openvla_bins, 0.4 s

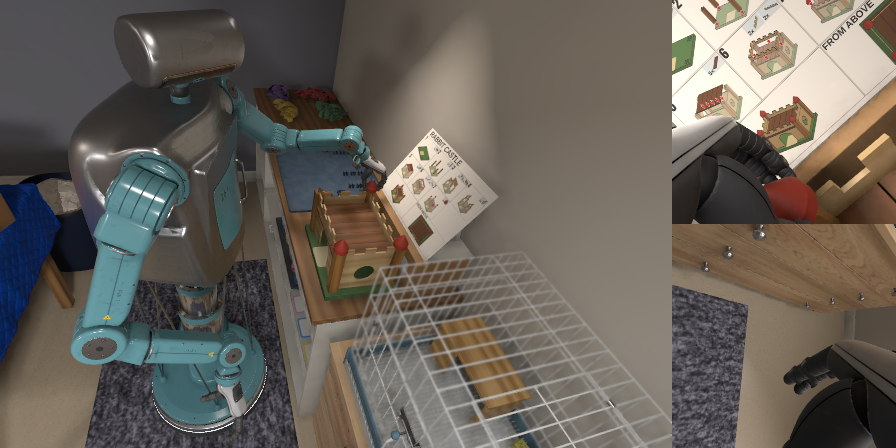R -314 512 944, -65 67 36, 67 73 -14, 96, tips 15 -12 123, 21 106 124, 4 106 125. L 135 -138 1335, -11 75 65, -96 9 -26, 35, tips 15 -23 124, 21 -71 125, 4 -73 125. Base. Camera 1774, 15 -74 -65

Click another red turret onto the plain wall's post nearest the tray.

128 128 128 128 128 128 255 128 128 128 128 128 128 128 128 128 128 130 130 128 128 128 51 128 128 128 128 128 128 128 129 128 128 128 128
